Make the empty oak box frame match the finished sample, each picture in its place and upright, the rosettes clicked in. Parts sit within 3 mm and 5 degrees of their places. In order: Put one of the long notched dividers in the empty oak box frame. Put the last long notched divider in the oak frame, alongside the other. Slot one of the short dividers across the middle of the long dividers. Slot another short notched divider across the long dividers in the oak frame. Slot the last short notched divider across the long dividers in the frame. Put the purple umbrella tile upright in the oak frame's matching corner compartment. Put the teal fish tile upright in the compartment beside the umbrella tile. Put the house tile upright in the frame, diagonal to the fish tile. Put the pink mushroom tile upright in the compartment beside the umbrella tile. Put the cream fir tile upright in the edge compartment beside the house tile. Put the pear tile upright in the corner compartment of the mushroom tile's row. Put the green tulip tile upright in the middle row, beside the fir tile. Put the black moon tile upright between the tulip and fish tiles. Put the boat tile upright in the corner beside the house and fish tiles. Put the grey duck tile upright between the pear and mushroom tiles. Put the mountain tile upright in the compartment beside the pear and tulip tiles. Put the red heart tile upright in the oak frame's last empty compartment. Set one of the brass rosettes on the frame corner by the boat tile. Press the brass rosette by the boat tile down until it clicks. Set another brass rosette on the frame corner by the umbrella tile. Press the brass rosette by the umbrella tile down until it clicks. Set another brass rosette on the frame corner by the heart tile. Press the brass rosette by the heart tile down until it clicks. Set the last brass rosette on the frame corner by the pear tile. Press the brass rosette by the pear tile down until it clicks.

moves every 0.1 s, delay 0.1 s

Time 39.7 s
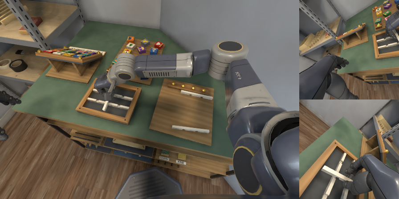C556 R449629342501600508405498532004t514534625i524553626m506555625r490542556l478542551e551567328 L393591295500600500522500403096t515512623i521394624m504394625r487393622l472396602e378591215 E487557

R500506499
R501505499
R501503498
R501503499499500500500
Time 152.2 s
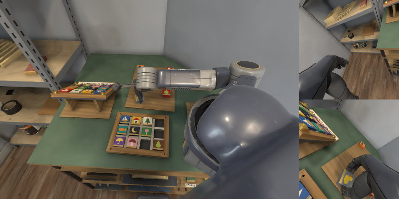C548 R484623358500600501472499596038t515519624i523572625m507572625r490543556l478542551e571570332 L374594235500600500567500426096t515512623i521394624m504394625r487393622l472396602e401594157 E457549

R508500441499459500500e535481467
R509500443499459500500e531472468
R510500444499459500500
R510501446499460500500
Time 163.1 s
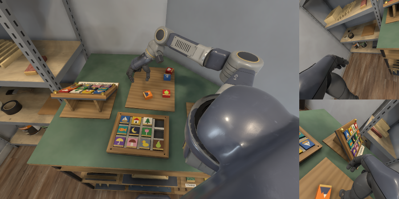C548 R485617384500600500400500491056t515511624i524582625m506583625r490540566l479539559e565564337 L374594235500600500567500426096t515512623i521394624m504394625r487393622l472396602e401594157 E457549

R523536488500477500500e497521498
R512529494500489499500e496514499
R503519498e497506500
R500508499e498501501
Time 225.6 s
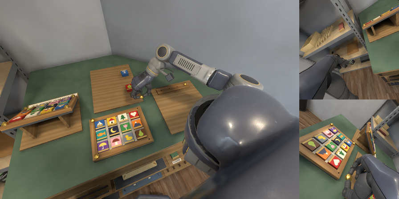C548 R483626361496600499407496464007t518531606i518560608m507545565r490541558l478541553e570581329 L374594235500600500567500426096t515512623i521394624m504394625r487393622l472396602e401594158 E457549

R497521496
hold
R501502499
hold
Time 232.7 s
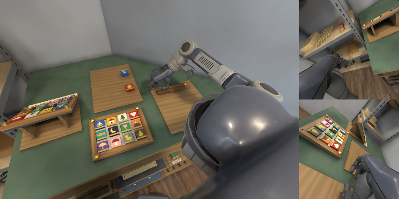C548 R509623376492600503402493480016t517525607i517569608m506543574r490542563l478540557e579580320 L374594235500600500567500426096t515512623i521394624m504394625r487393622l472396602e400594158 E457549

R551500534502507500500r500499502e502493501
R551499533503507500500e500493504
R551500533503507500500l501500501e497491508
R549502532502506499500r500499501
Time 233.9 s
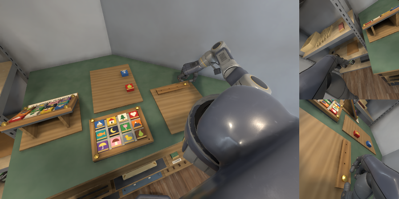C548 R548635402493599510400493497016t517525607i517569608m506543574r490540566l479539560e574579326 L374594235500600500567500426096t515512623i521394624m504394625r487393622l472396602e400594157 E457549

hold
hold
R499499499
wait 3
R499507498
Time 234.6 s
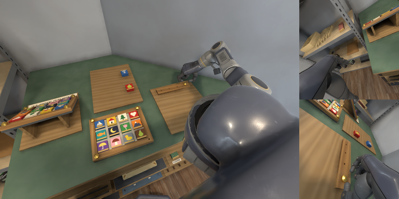C548 R548635402493599510400493497016t517525607i517569608m506543574r490540566l479539560e574579326 L374594235500600500567500426096t515512623i521394624m504394625r487393622l472396602e400594157 E457549

R499514498500500501500
R500514498
R500509499
R500504499
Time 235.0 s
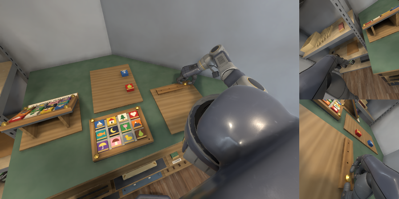C548 R547640402492599510400492497016t517525607i517569608m506543574r490540566l479539560e573581326 L374594235500600500567500426096t515512623i521394624m504394625r487393622l472396602e400594157 E457549

hold
R500502499t500500501
hold
Rt501504501i501496500
Ri501495500
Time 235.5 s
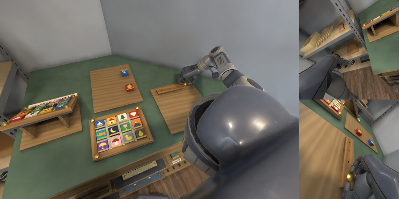C548 R548641402493599510400493498016t517525606i517569608m506543574r490540566l479539560e572581327 L374594235500600500567500426096t515512623i521394624m504394625r487393622l472396602e400594158 E457549

Ri501495500
Rt500503500i500495500
Ri500495500
Rt500502501i500495500
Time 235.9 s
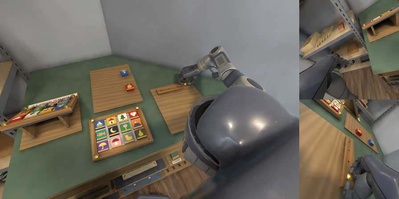C548 R548641402493599510400493498009t517529606i518563608m506543574r490540566l479539560e572581327 L374594235500600500567500426096t515512623i521394624m504394625r487393622l472396602e400594158 E457549

Rt500503501i500501500
Rt501500500i500499499r500500499l500500499
Rt501502499i501496498m500500497r500500497l501500497
hold
Rt501502500m500500497r500500497l501501497
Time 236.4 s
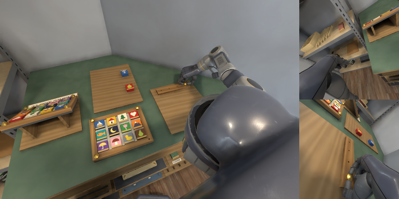C548 R548641402492599510400493498006t517531605i518561608m507544573r491540565l479539558e572581327 L374594235500600500567500426096t515512623i521394624m504394625r487393622l472396602e400594158 E457549

Rt500502500i500495499m500500497r500500497l500500497
Rm500500497
R499497498i501495498m500500497r500500497l500500498e503496499
R499492499
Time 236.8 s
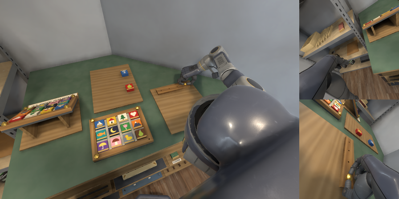C548 R547641402492599510400493498006t517531606i518561608m507544569r491540561l479539555e572581327 L374594235500600500567500426096t515512623i521394624m504394625r487393622l472396602e400594158 E457549

R501485499m500500497r499501498l500501498
R500478498
R493466493501498500500
R484459486501495500500t500502498m500501498r500501499l500501499
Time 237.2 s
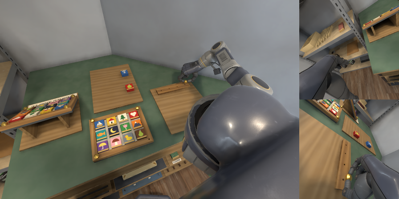C548 R547633401492599510400493497006t518531606i518561608m507544566r490540559l479540553e574579326 L374594235500600500567500426096t515512623i521394624m504394625r487393622l472396602e400594157 E457549

R469470474500491500500e514493488
R454487462499487500500e511502487
R448497456500485499500r500501499e507509488
R449500453500484499500e504510490
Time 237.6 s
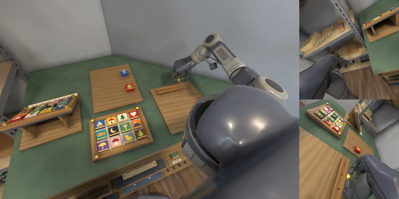C548 R531623389492599509402494481006t518532606i518561608m507545564r490541558l478541552e580576321 L374594235500600500567500426096t515512623i521394624m504394625r487393622l472396602e400594158 E457549

R452500450500484500500e502509493
R456500447499484500500e501509494
R460500444499484500500e501508495
R464500442500484501500e501507495
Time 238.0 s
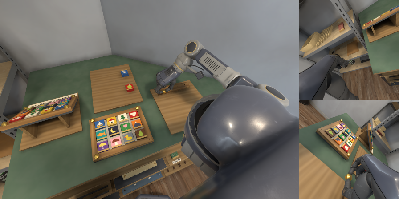C548 R510623367491599508409495458006t518532606i518561608m507545564r490542558l478541552e582580317 L374594235500600500567500426096t515512623i521394624m504394625r487393622l472396602e400594158 E457549

R472500438500484501500e502507492
R479500435499484500500e503507491
R484500433500484500500e503506491
R487502434500485500500e503507491
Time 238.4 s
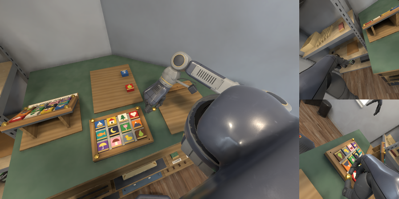C548 R498623340490599506422496438006t518532606i518561608m507545564r490542558l478541552e583583313 L374594235500600500567500426096t515512623i521394624m504394625r487393622l472396602e400594158 E457549

R490512442499487500500e502511490
R492523453499489500500e499514491
R496526473
R499523491500498500500
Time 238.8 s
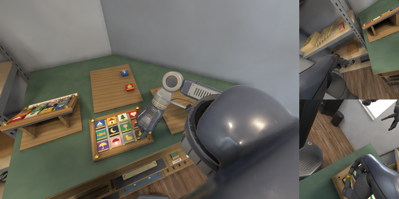C548 R494630317490599504435496425006t518532606i518561608m507545564r490542558l478541552e584587309 L374594235500600500567500426096t515512623i521394624m504394625r487393622l472396602e400594158 E457549

R501514498
hold
hold
hold
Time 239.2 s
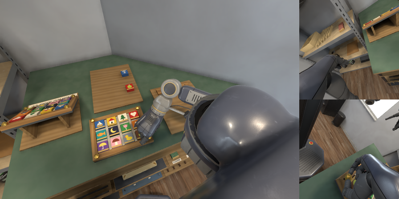C548 R494635316490599504435496424006t518532606i518561608m507545564r490542558l478541552e584590307 L374594235500600500567500426096t515512623i521394624m504394625r487393622l472396602e400594158 E457549

hold
hold
R501500500
hold
R501500500
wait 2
R501501499500500501500
R501503499501500502500
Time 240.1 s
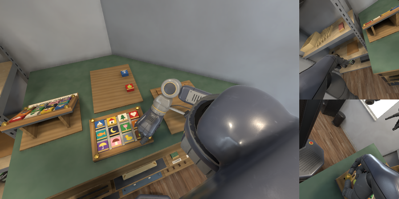C548 R494635316489599504435496424006t518532606i518561608m507545564r490542558l478541552e584590307 L374594235500600500567500426096t515512623i521394624m504394625r487393622l472396602e400594158 E457549

R501504500
R500504500
R500504499
R501504499
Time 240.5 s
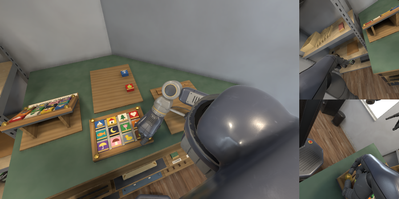C548 R494637316488599505435496424006t518532606i518561608m507545564r490542558l478541552e584592305 L374594235500600500567500426096t515512623i521394624m504394625r487393622l472396602e400594158 E457549

R501504499
R501503499
hold
hold
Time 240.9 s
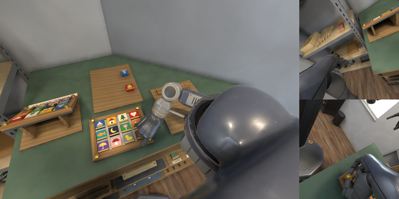C548 R494639316488599505435496424006t518532606i518561608m507545564r490542558l478541552e584592305 L374594235500600500567500426096t515512623i521394624m504394625r487393622l472396602e400594158 E457549

hold
R500500500499500501500t499501499i500498499
R500500500498500502500t499500500i500499500
R501498499t500498500i500501500
R501497499499500501500t500497501i500503500
Rt500496500i500504499
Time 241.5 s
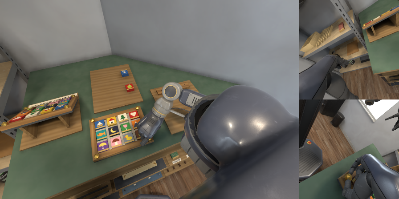C548 R494639316486599503435493424007t518531606i518562609m507545564r490542558l478541552e584593304 L374594235500600500567500426096t515512623i521394624m504394625r487393622l472396602e400594158 E457549

hold
Rt500499500m500499504r500500502l500500502
Rm500499507l501498503
R501499499t500504500i500496500m500499510r500498508l501498507
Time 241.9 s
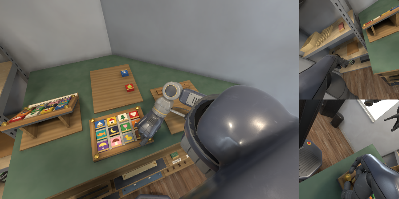C548 R494638316486599502435492424013t518527606i518566608m507544565r490542558l478541552e584593304 L374594235500600500567500426096t515512623i521394624m504394625r487393622l472396602e400594158 E457549

Rt500505500i500495500
R501499500501500499500t500505500i500495500l500500504
Ri501495500
R501500499t500499499i500498499
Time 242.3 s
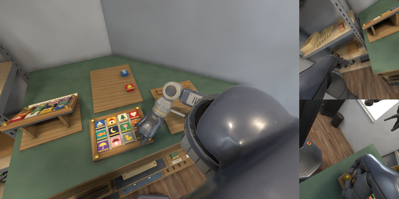C548 R494638316486599503435493424006t518531607i518562608m507543574r490540565l479539559e584593304 L374594235500600500567500426096t515512623i521394624m504394625r487393622l472396602e400594158 E457549

Rt500501498i501496498m500500498r500500499l500500499
Rt500503498i500495498m500500497r500501498l500500498
R501503500r500500497
R501506500m500500497r500501498l500501498
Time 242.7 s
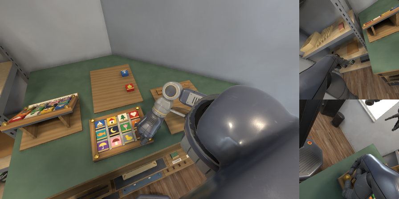C548 R494638316487599503435494424006t518531606i518561608m507543573r490540565l479539559e584593304 L374594235500600500567500426096t515512623i521394624m504394625r487393622l472396602e400594158 E457549

R501510499r500500498
R501513499i501495499
R501514500t501504499i501494498m500500499r500500499l501500499
R501514500
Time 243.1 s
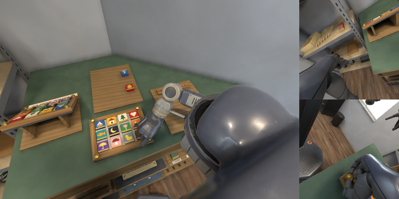C548 R494640316486599503435493424005t517532605i518561607m507543570r490541562l478540557e584593304 L374594235500600500567500426096t515512623i521394624m504394625r487393622l472396602e400594158 E457549

Rt501504499i501492498m500501498r500501498l500500498
hold
Rt501505499i501491498m500500498r500501498
hold
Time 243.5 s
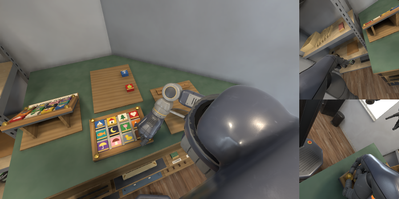C548 R494640316487599503435494424006t517532604i518562606m507544568r490541560l478540555e583593304 L374594235500600500567500426096t515512623i521394624m504394625r487393622l472396602e400594158 E457549

Rt501507499i501489498m500500498r500500498l501501499
R500508499i502489497m500501498r500501498l501501498
R500502499t501506499i501490498m500500497r500501498
R501499499t501505499i501492498m500501497r499501498l500501498
R501496499t501504499r499501498e502496500
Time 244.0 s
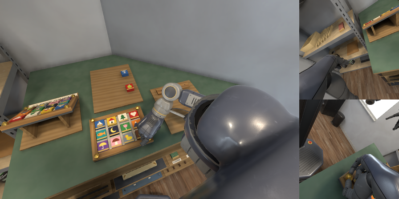C548 R494639316487599503435494424006t517532605i518561607m507544565r490542558l479541553e583593304 L374594235500600500567500426096t515512623i521394624m504394625r487393622l472396602e400594158 E457549

R501496499i501493497
Rt500503499i501495498
R501498500t500503498
Rm500500501
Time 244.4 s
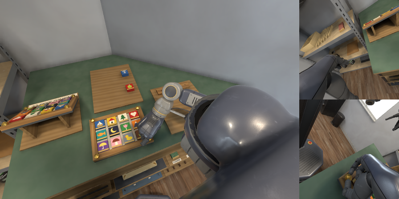C548 R494639316487599503435494424006t517532607i518561608m507545563r490543556l478542552e584592304 L374594235500600500567500426096t515512623i521394624m504394625r487393622l472396602e400594158 E457549

Rt500502498i500496498
R500499500t500501500i500499499m500499500
R500496500t500499500i500501500m500500499
R501487499t500497501i500502500
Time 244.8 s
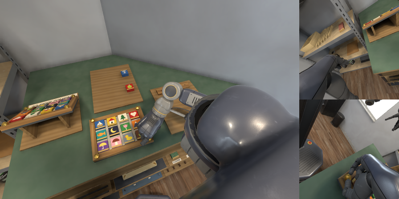C548 R494638316487599503435494424006t517532606i518561608m507545564r490543556l478542552e584592305 L374594235500600500567500426096t515512623i521394624m504394625r487393622l472396602e400594158 E457549

R500476500500502500500t500495501i500504500
R496462505500510499500t499490500i499511499m500499505r500500503l500498502
R491452512499520498500t498484503i498517502m500498507r500498506l500499503e503481513
R485456520498531497500t497485510i497522514m500498508r500499504l501497504e502478516
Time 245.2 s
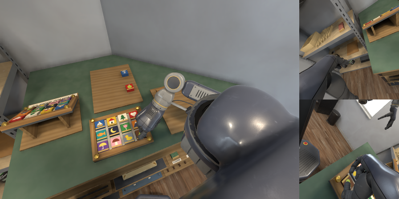C548 R493625318488599504427494432017t517524607i517569608m507544566r490543558l478541553e585589307 L374594235500600500567500426096t515512623i521394624m504394625r487393622l472396602e400594158 E457549

R480464528497538496500t499480516i498523517m499500506r501497504l501499505e496477521
R476465535496536495500t500474513i500524511r500498504e489471532
R475463537496530496500t501477506i501516502m500501502e483466537
R479470529497521498500t500487500i501508499r500500502l500500502e483472529
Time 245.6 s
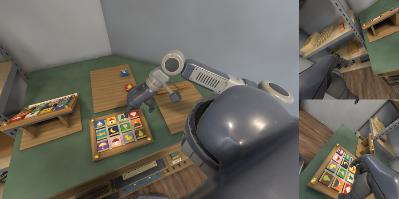C548 R484608331498600503403498477061t516496624i515601625m506544573r490540564l479539558e583578317 L374594235500600500567500426096t515512623i521394624m504394625r487393622l472396602e400594158 E457549

R486480518498511499500t499495499i500502499m500500501r500501502
R494490508499505500500
hold
R501499500500500500500
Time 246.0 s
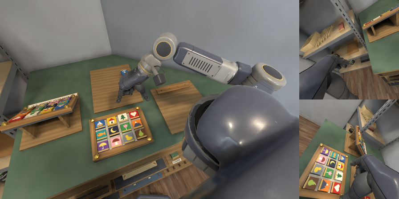C548 R479600338500600500400500493070t515487623i515602625m506544574r490540566l478539560e578569326 L374594235500600500567500426096t515512623i521394624m504394625r487393622l472396602e400594158 E457549

R501500500
hold
hold
hold
R501500498
